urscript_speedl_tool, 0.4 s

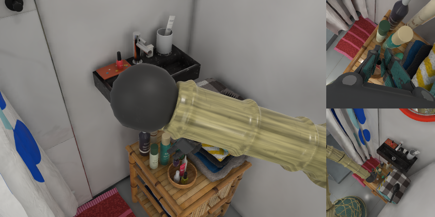R 85 887 649, -36 91 23, 55 0 84, 13. Camera 1594, 3 71 71, 100 -4 0

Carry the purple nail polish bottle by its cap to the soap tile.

speedl(in_tool([0.096, 0.003, -0.133, 0.00, 0.00, 0.00]), a=5)
rq_move(254)
